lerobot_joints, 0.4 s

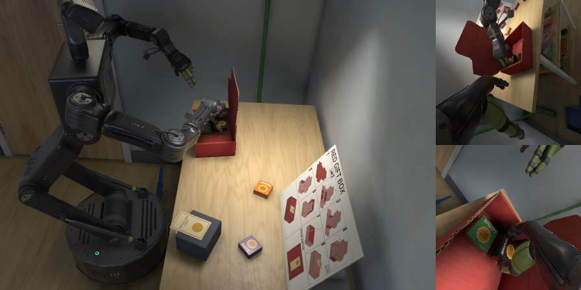R joints 73 21 -87 84 79 -42 -35, 530 50 821, 33 4 -94, 0 100 4, 53, tips 15 13 124, 24 80 126, 6 81 125, -10 43 56, -22 42 51. L joints 11 80 -11 134 72 -55 -13, 394 275 918, 29 16 -94, -57 82 -4, 96, tips 15 12 123, 24 -106 124, 7 -106 125, -10 -40 66, -21 -39 60. Torso joints 366. Base. Camera 360 -1264 1888, 9 74 -67, 99 -11 2
{"right_j1.pos": 73.1, "right_j2.pos": 21.3, "right_j3.pos": -87.2, "right_j4.pos": 84.2, "right_j5.pos": 78.8, "right_j6.pos": -41.7, "right_j7.pos": -35.2, "right_grip.pos": 55, "right_thumb_x.pos": 15.1, "right_thumb_y.pos": 12.6, "right_thumb_z.pos": 124.5, "right_index_x.pos": 23.6, "right_index_y.pos": 80.4, "right_index_z.pos": 125.6, "right_middle_x.pos": 5.9, "right_middle_y.pos": 80.8, "right_middle_z.pos": 125.0, "right_ring_x.pos": -9.7, "right_ring_y.pos": 42.8, "right_ring_z.pos": 56.0, "right_little_x.pos": -22.0, "right_little_y.pos": 41.6, "right_little_z.pos": 51.3, "left_j1.pos": 10.8, "left_j2.pos": 80.1, "left_j3.pos": -10.6, "left_j4.pos": 134.2, "left_j5.pos": 72.4, "left_j6.pos": -55.3, "left_j7.pos": -13.4, "left_grip.pos": 100, "left_thumb_x.pos": 15.1, "left_thumb_y.pos": 12.2, "left_thumb_z.pos": 122.8, "left_index_x.pos": 23.6, "left_index_y.pos": -105.5, "left_index_z.pos": 124.3, "left_middle_x.pos": 6.6, "left_middle_y.pos": -106.1, "left_middle_z.pos": 125.1, "left_ring_x.pos": -9.8, "left_ring_y.pos": -40.1, "left_ring_z.pos": 65.6, "left_little_x.pos": -21.1, "left_little_y.pos": -39.3, "left_little_z.pos": 59.6, "t1.pos": 366.1, "forward.pos": 0.0, "left.pos": 0.0, "turn_left.pos": 0.0}

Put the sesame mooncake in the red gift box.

{"right_j1.pos": 71.5, "right_j2.pos": 20.8, "right_j3.pos": -87.6, "right_j4.pos": 83.1, "right_j5.pos": 78.0, "right_j6.pos": -40.3, "right_j7.pos": -36.1, "right_grip.pos": 40, "right_thumb_x.pos": 16.1, "right_thumb_y.pos": 30.8, "right_thumb_z.pos": 122.1, "right_index_x.pos": 22.9, "right_index_y.pos": 70.1, "right_index_z.pos": 124.4, "right_middle_x.pos": 5.8, "right_middle_y.pos": 72.5, "right_middle_z.pos": 123.2, "right_ring_x.pos": -9.9, "right_ring_y.pos": 42.2, "right_ring_z.pos": 56.4, "right_little_x.pos": -21.7, "right_little_y.pos": 41.6, "right_little_z.pos": 51.4, "left_j1.pos": 10.8, "left_j2.pos": 80.1, "left_j3.pos": -10.6, "left_j4.pos": 134.2, "left_j5.pos": 72.5, "left_j6.pos": -55.2, "left_j7.pos": -13.4, "left_grip.pos": 100, "left_thumb_x.pos": 15.0, "left_thumb_y.pos": 12.5, "left_thumb_z.pos": 122.8, "left_index_x.pos": 23.4, "left_index_y.pos": -105.4, "left_index_z.pos": 124.2, "left_middle_x.pos": 6.5, "left_middle_y.pos": -105.9, "left_middle_z.pos": 125.0, "left_ring_x.pos": -9.9, "left_ring_y.pos": -40.6, "left_ring_z.pos": 65.1, "left_little_x.pos": -20.8, "left_little_y.pos": -39.4, "left_little_z.pos": 59.6, "t1.pos": 366.1, "forward.pos": 0.0, "left.pos": 0.0, "turn_left.pos": 0.0}
